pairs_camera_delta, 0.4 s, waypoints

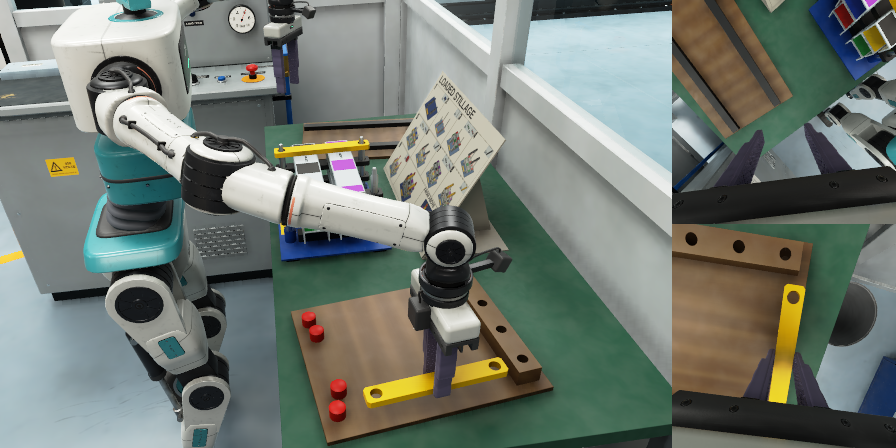R 151 232 833, 4 84 55, 24 52 -82, 29. L -131 -383 1517, 3 84 55, -38 52 -76, 68. Base. Camera 1539, -4 -84 -55

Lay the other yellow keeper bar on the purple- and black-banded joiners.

R: position x=-11 y=-117 z=+99 rotation rx=+0.1 ry=+1.1 rz=+0.9 grip=-28 | L: position x=+0 y=+0 z=+0 | base forward=+0 left=+0 turn_left=+0.0
